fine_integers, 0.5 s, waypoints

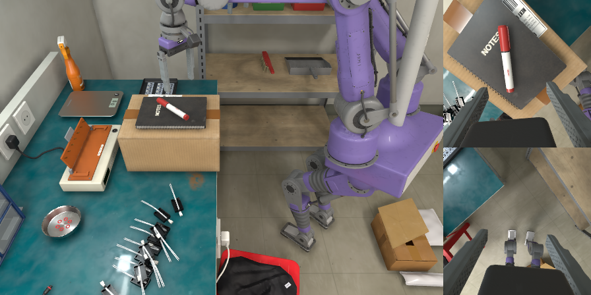R 507 88 321, 0 0 -100, 0 -100 0, 80. L 330 529 272, 0 0 -100, 4 -100 0, 80. Camera -301 997 764, 50 -51 -70, -71 -70 1
50726,8769,32068,-31415,-14,-2,8000,32962,52926,27195,-31395,-564,-79,8000

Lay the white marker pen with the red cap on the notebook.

50766,8811,32036,-31413,-12,3,8000,32603,52650,28128,-31403,-670,-98,8000
